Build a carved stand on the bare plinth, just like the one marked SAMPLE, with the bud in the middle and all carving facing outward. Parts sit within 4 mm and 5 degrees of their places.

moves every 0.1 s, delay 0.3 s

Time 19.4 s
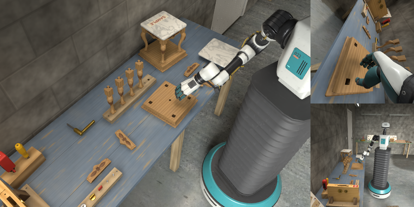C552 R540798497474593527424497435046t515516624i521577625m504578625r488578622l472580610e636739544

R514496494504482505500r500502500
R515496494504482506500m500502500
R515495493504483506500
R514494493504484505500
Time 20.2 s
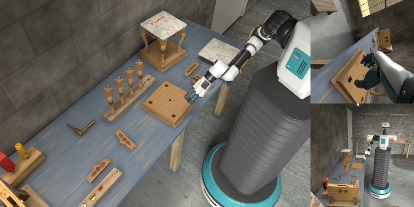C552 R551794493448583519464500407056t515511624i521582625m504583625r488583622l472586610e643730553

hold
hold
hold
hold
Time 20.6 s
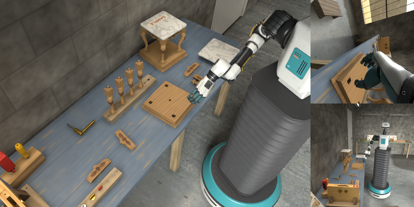C552 R552794492445582517471500404056t515511624i521582625m504583625r488583622l472586610e644729553

R499499498
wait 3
B500499495
B502497482
B503494465
R499500499 B504491450
B505490439
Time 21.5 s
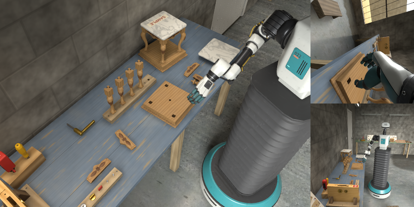C552 R553794494445582517469500405056t515511624i521582625m504583625r488583622l472586610e645729554

B505489435
B505489435
B504490442
B504492452
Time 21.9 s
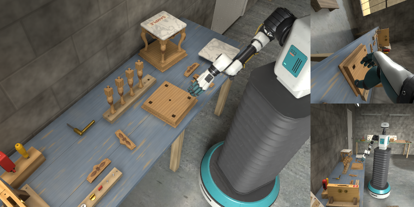C552 R556794511449582526455500411056t515511624i521582625m504583625r488583622l472586610e658729556

B503495467
B501498486
hold
hold
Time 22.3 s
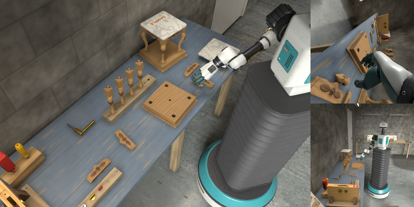C552 R563794529454582533441500419056t515511624i521582625m504583625r488583622l472586610e670729556

hold
hold
hold
hold
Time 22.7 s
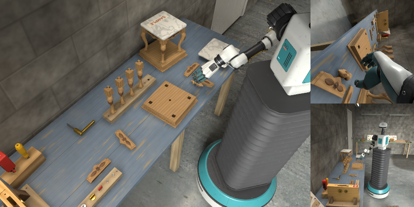C552 R564794530454582534440500420056t515511624i521582625m504583625r488583622l472586610e670729556

hold
R501507501500497500500t500501500r500498500l501497500
R503515504500495500500t500506500i500497500m500498500r500495500l501494500
R504520507501493500500t500505500i500495500m500495500l500497500
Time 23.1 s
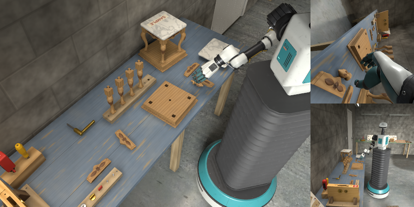C552 R564794530454582534440500420056t515511624i521582625m504583625r488583622l472586610e670729557

R504520507501493500500t500505500m500495500r500496500l500497500
R502522505500495500500t500501500i500499500m500499500l500498500
R501524501500497500500t500505500i500497500m500499500
R499520497t500499500i499500500
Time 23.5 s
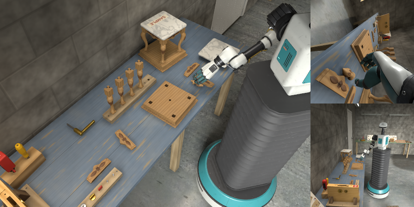C552 R565800532452582531446500416049t515515624i521579625m504580625r488579622l473581610e669728558

R497514494t500504500i500497500m500497500r500499500
R495507492t500499500i500499500
R494502491t500501500m500499500r500499500l500499500
R495503492i500499500m500499500
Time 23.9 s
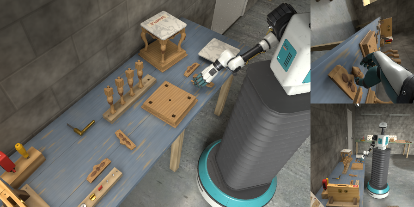C552 R565809533450582529449500414045t515518624i521577625m504578625r488577622l473579610e669733552

R496505493
R498504496
R499501498t501500500
hold
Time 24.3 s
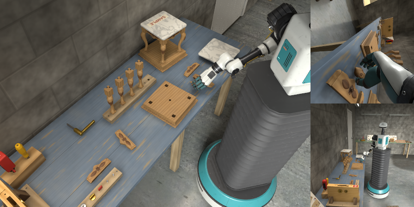C552 R563812530450582529449500414042t514518624i521575625m504576625r488576622l473578610e669737548

hold
hold
hold
hold
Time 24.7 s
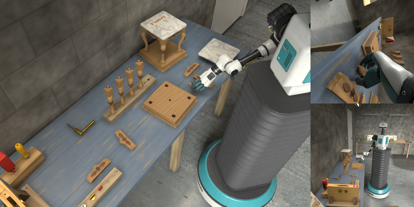C552 R563813529450582529449500414041t515519624i521575625m504575625r488576622l473578610e668738547

R500498499
hold
hold
hold
Rt500505500i500495500m500495500r500495500l500497500
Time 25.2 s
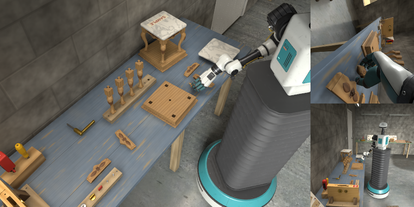C552 R563812529450582529449500414041t515519624i521575625m504575625r488576622l473578610e669738547

hold
Ri500495500m500495500r500495500l500497500
Rt500504500i500495500m500495500r500495500l500497500
Rt500504500i500495500m500495500r500495500l500497500
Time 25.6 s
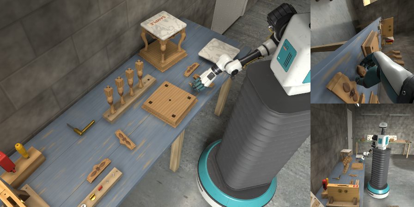C552 R563812529450582529449500414034t515522624i521571625m504572625r488572622l473576610e669738547

Rt500504500i500495500m500495500r500495500l500496500
Rt500501500i500499500m500499500r500494500l500493500
Rt500507498i500497499m500499499l500492500
Rt501513496i500494498m500498498
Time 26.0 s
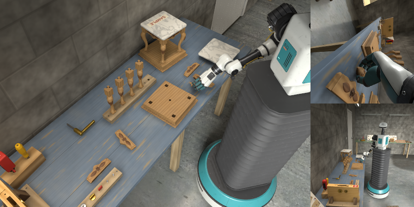C552 R563812529450582529449500414028t515524625i521567626m504567626r488567622l472572610e669738547

Rt501515496i499492498m500496498
hold
Ri499491498m501495499r500499500l500499500
hold
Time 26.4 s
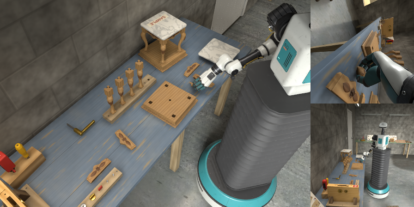C552 R563812529450582529449500414025t515527624i521567626m503568625r488562622l472565610e669738547

hold
hold
R499485499
R499471499
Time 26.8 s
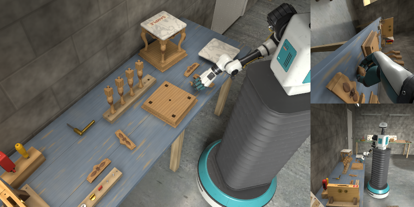C552 R563812529450582529449500414024t515527624i521566626m504567625r488561622l472564610e669738547

R498461498499501500500
R495459495497502500500
R487463488493506499500
R480470482488510499500
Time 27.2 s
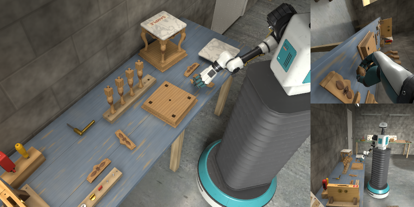C552 R563803529450582529449500414024t515527624i521566626m504567625r488561622l472564610e669732554

R476472479486512500500
R477472479485512500500
R478473480484512499500
R480475481484512499500
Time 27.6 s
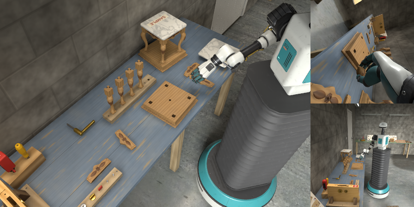C552 R557790523454586522439488421024t515527624i521566626m504567625r488561622l472564610e665732557

R482483485485512498500
R484492489485512497500
R486500492484511496500
R487505494484511496500
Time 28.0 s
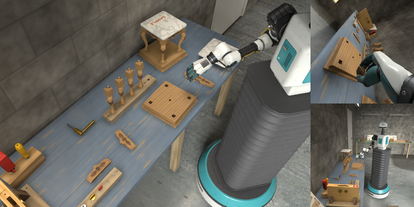C552 R549781515459591510427473438024t515527624i521566626m504567625r488561622l472564610e660738552

R488508495484511496500
R488508495485511496500
R488507494485510496500
R487506494484510495500
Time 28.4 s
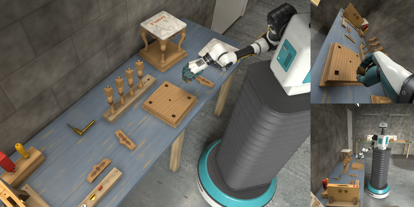C552 R544783513465594495416466457024t515527624i521566626m504567625r488561622l472564610e657742548

R487506494484511495500
R488506494484511495500
R488506494484510496500
R487505494484510496500
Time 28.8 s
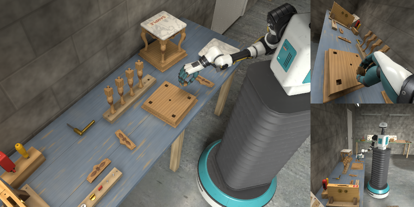C552 R539786510470593478409465478024t515527624i521566626m504567625r488561622l472564610e653746544

R487504493484510496500
R487504493484510495500
R487504493484510495500
R486503492484510496500
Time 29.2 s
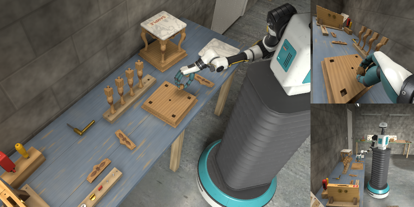C552 R534788507471588462405468500024t515527624i521566626m504567625r488561622l472564610e650749540

R486503492484510496500
R486502492484509496500
R486502492483509495500
R487502493483509495500
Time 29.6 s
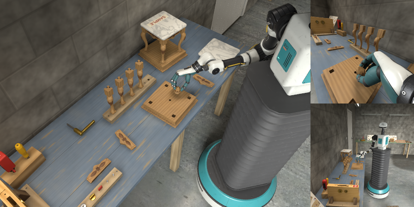C552 R529790504470579446405477519024t515527624i521566626m504567625r488561622l472564610e646752535

R487502492484509495500
R488501492485508496500
R489500493487507497500
R492500495490505497500
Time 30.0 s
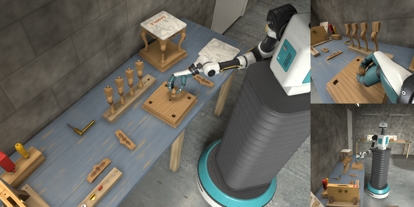C552 R523791500468566433407491535024t515527624i521566626m504567625r488561622l472564610e641754531

R495500497495503498500
hold
hold
hold
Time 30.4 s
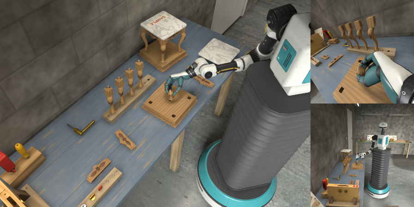C552 R519791498465557426410500543024t515527624i521566626m504567625r488561622l472564610e639755528

hold
hold
R501499499
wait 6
R500499499501500502500
R501499499503500504500
R501499499504500505500
R501499499504500506500
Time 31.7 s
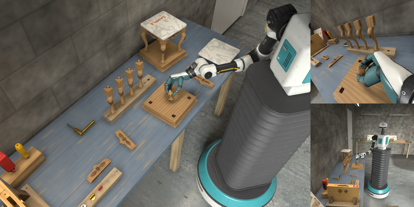C552 R520791498465558426410500543024t515527624i521566626m504567625r488561622l472564610e639755528

R500499499504500506500
R500500499504500505500
hold
hold
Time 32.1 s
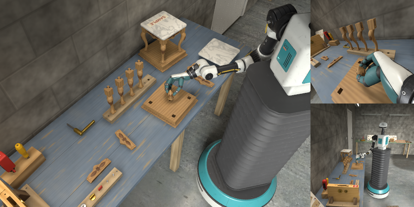C552 R520791498460558429410491543024t515527624i521566626m504567625r488561622l472564610e641755526

Rt501511497m500495498
hold
hold
hold
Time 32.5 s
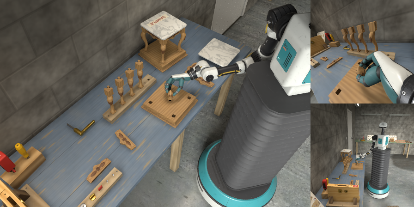C552 R520791498458559431410487542024t515527624i521566626m504567625r488561622l472564610e641755526

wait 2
R500498499500500502500
R500498500498500504500
R501500500497500504500
R500501500
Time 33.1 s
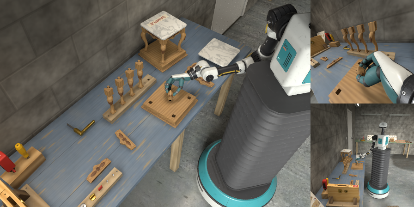C552 R520791498458559431410487542024t515527624i521566626m504567625r488561622l472564610e641755526

R500503499
R500503499
R500504499
R500504499
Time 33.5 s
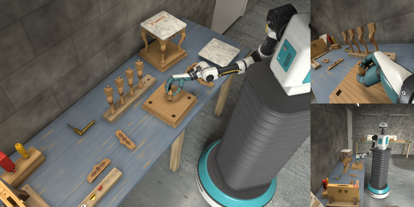C552 R520791499456555429411484543024t515527624i521566626m504567625r488561622l472564610e641755526

R500505499
R500505499
R500505499
R500504499
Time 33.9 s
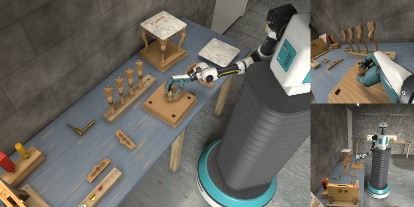C552 R520794499456555429411484543024t515527624i521566626m504567625r488561622l472564610e641755526

R500503499
R499501499
hold
R500499499
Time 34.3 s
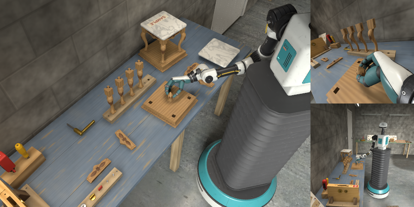C552 R520796499456555429411484543024t515527624i521566626m504567625r488561622l472564610e641755526

hold
hold
hold
R500500499t501509498i500493498m500497499
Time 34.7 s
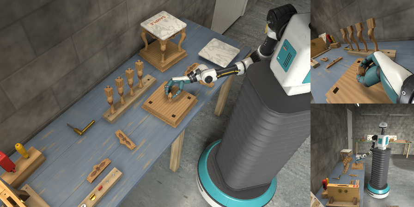C552 R520796499456555429411484543024t515527624i521566626m504567625r488561622l472564610e641755525

Rt500503499i500497499m500499499
Rt500499500i500501500m500501500r500501500l500501500
Rt500497500i500503500m500503500r500503500l500503500
Rt500496500i500505500m500505500r500506500l500506500
Rt500488500i500513499m500511500r500512500l500516500
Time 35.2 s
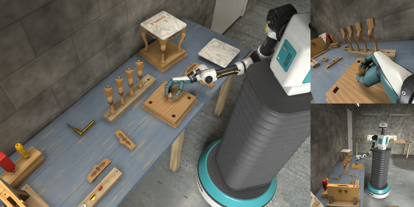C552 R520797499456555429411484543026t515526624i521567626m504567625r488561622l472564610e641755525

Rt500491500i500510500l500515500
Rr500511500
Rr500507500
hold
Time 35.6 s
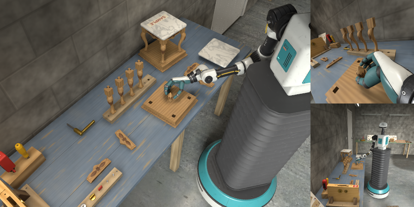C552 R520797499456555429411484543046t515516624i521578625m504577625r488572622l472578610e641755525

R500498500
R505492507
R510484516r500501500
R510475524502500498500
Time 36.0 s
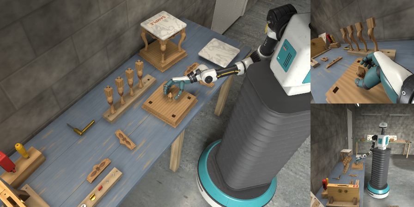C552 R520797499456555429411484543049t515515624i521579626m504579625r488579622l472581610e641755526

R505467528505500496500t500498501i500501500m500502501r500502500l500502499
R495462525508500493500
R486462521510500491500i500502500m500502500r500502500l500502500
R483465516509500492500t500499500
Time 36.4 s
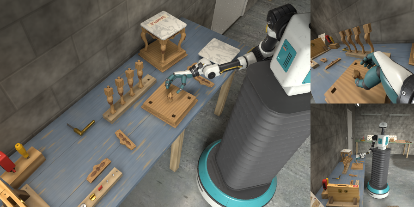C552 R523788508458559431411485542050t515514624i521579626m504579625r488580622l472582610e644751537

R486472512507500493500
R492484506504500496500
R497493502
hold
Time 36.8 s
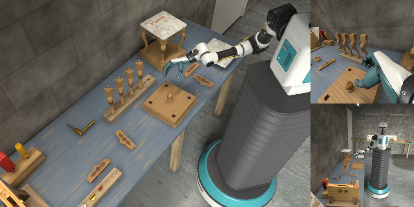C552 R518775516465571439409490541054t515512625i521581626m504581625r488582622l472584609e637745550

hold
hold
B500501503
B498502514
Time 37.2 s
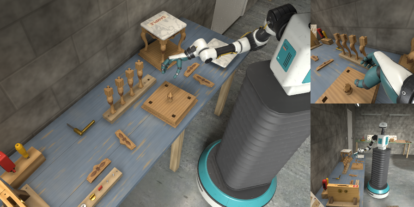C552 R517773517466572440409491541054t515512625i521581626m504581625r488582622l472584609e636744551

B496505531
B495508547
B494509558
B493510564
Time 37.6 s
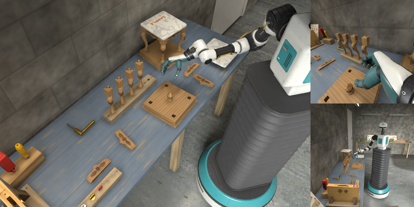C552 R516774510468572438407491536054t515512625i521581626m504581625r488582622l472584609e632744550

B493510565
B493510561
B494508552
B496506538
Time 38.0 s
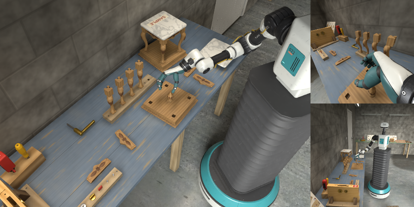C552 R513774481480572434402491519054t515512625i521581626m504581625r488582622l472584609e620744542

B498503521
hold
hold
hold
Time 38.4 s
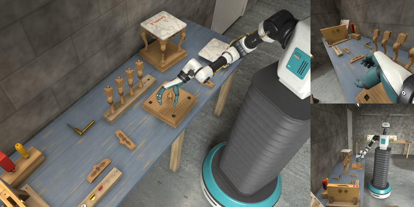C552 R514773463488572432401491507054t515512625i521581626m504581625r488582622l472584609e613744536

hold
hold
R491492502504502500500
R480485506509504500500
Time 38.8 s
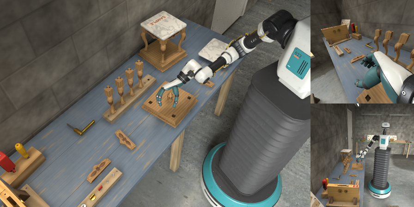C552 R514774464488572432401491507054t515512625i521581626m504581625r488582622l472584609e613744537

R470478509513505500500
R467476511515507500500
R465471513516508500500
R466467516516509499500
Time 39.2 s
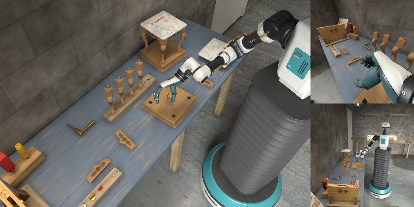C552 R507769466486579440401490510054t515512625i521581626m504581625r488582622l472584609e607744535

R468464520516511498500
R469464523515512498500
R468471526513513497500
R466480530512513496500
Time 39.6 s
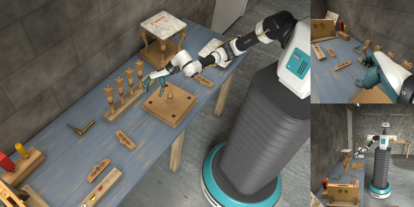C552 R492757474480590461403488520054t515512625i521581626m504581625r488582622l472584609e593742527

R464488533511514495500
R465493534510514494500
R468495534509515493500
R472494533508514492500
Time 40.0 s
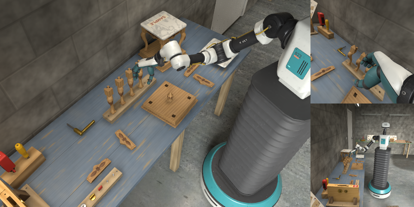C552 R478749487480596480407488536054t515512625i521581626m504581625r488582622l472584609e579738517

R479493529507513491500
R485493525506512490500
R490494520505510491500
R494494514504507493500
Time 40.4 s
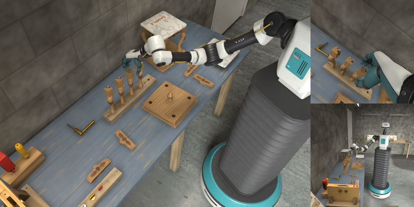C552 R466747501490599494415494552054t515512625i521581626m504581625r488582622l472584609e566730507

R498496508
R500497502501501499500
hold
hold
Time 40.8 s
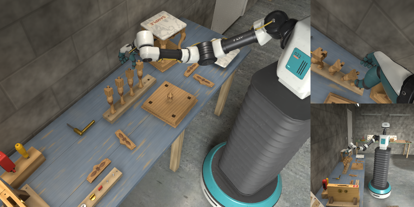C552 R463745508500600500421500561054t515512625i521581626m504581625r488582622l472584609e559722501

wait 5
R502497500
hold
hold
hold
